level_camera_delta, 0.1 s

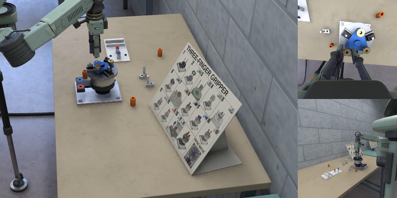R -186 957 1668, 0 100 0, 27 0 -96, 22. Base. Camera 1139, 1 58 81, 100 -3 0

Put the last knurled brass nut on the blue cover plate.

R501503500500486500490 B500500500
